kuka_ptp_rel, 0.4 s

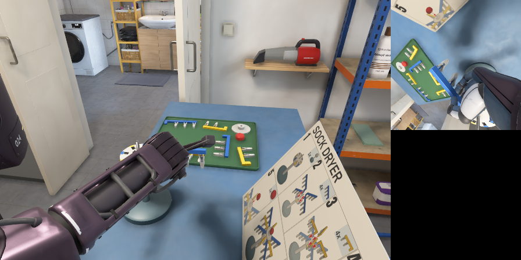R joints 82 77 -83 111 123 -52 127, 467 -178 198, 29 95 -6, 3 -7 -100, 3, tips 14 28 90, 16 49 91, 6 38 54, -8 36 48, -18 35 44. Torso joints 662. Base. Camera 325 -667 556, 31 80 -52, 93 -37 -1

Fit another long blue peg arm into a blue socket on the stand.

PTP_REL {A1 -0.37, A2 0.05, A3 -0.13, A4 0.07, A5 -0.07, A6 0.36, A7 -0.28}
GRIP(0.0)
